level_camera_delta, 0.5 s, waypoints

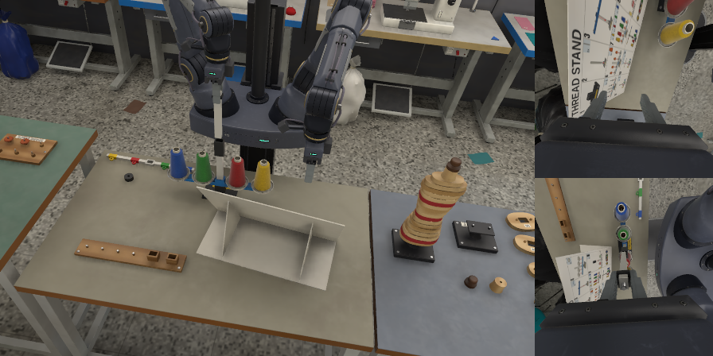R -102 682 1028, -1 100 -1, 14 1 99, 21. L 168 781 837, 0 100 0, 14 0 99, 60. Base. Camera 1099, 4 70 71, 100 -6 0

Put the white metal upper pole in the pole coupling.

R502509501501500500479 L500500499500500500500 B500500500
